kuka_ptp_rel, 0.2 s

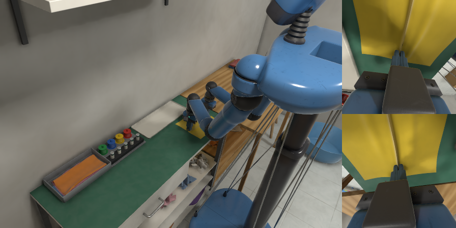R joints 9 6 93 0 -99 -99, 469 -275 13, 0 0 -100, 100 1 0, 2. L joints -37 22 71 0 -93 -53, 472 -75 14, 0 0 -100, -100 0 0, 3. Torso joints 676. Base. Camera -194 1085 1113, 46 -65 -60, -78 -62 7

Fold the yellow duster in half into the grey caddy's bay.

R: PTP_REL {A1 -0.08, A2 -0.10, A3 0.87, A4 -0.01, A5 -0.75, A6 0.08}
R: GRIP(0.0)
L: PTP_REL {A1 0.00, A2 -0.13, A3 1.12, A4 -0.01, A5 -0.97, A6 0.00}
L: GRIP(4.4)
